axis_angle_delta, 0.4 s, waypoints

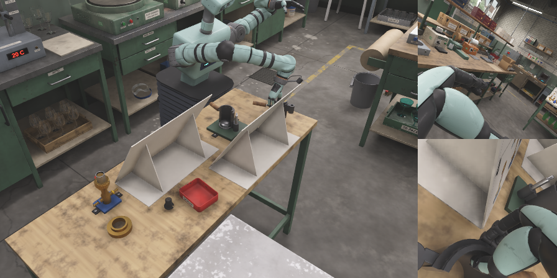R 593 -84 68, 3 20 -98, -16 -97 -20, 7, tips 13 27 104, 18 47 106, 4 47 105. L 421 296 391, 88 -43 -20, -45 -89 -6, 81, tips 13 10 103, 18 -89 104, 3 -89 105. Base. Camera 1300 -1374 1000, -52 59 -62, 75 66 0

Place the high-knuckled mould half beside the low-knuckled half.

right position: 0.0 0.2 0.5; rotation: -0.03 0.23 -0.97 0.9; gripper: 0.0; thumb: 0.5 3.5 -1.9; index: -0.2 -2.4 -1.4; middle: 0.1 -1.5 -0.7
left position: 0.0 0.0 0.0; rotation: 0.86 -0.51 -0.09 0.2
base: 0.0 0.1 0.0
